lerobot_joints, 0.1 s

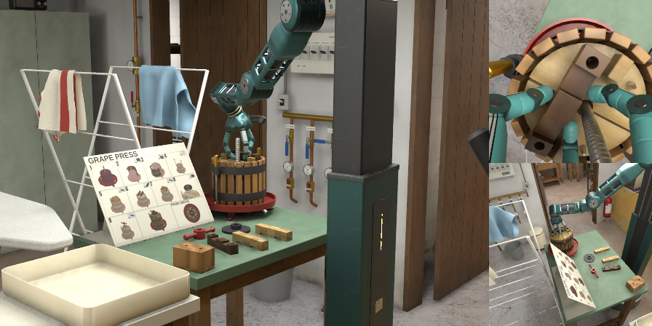R joints 27 45 43 -42 -80 -108, 509 -317 210, -12 -2 -99, 13 99 -4, 47, tips 0 -32 152, 27 16 152, -28 16 152. Torso joints 843. Base. Camera -900 1703 621, 56 -81 -18, -82 -57 0
{"j1.pos": 27.4, "j2.pos": 44.8, "j3.pos": 43.4, "j4.pos": -42.2, "j5.pos": -80.3, "j6.pos": -107.7, "grip.pos": 32, "thumb_x.pos": 0.0, "thumb_y.pos": -32.2, "thumb_z.pos": 152.3, "index_x.pos": 26.9, "index_y.pos": 15.5, "index_z.pos": 152.1, "middle_x.pos": -27.8, "middle_y.pos": 16.1, "middle_z.pos": 152.2, "t1.pos": 842.5, "forward.pos": 0.0, "left.pos": 0.0, "turn_left.pos": 0.0}

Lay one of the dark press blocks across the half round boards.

{"j1.pos": 27.4, "j2.pos": 44.3, "j3.pos": 46.8, "j4.pos": -41.9, "j5.pos": -82.5, "j6.pos": -109.7, "grip.pos": 35, "thumb_x.pos": 0.0, "thumb_y.pos": -32.6, "thumb_z.pos": 152.5, "index_x.pos": 28.9, "index_y.pos": 16.5, "index_z.pos": 152.1, "middle_x.pos": -30.4, "middle_y.pos": 17.8, "middle_z.pos": 153.0, "t1.pos": 842.5, "forward.pos": -0.1, "left.pos": 0.0, "turn_left.pos": 0.0}
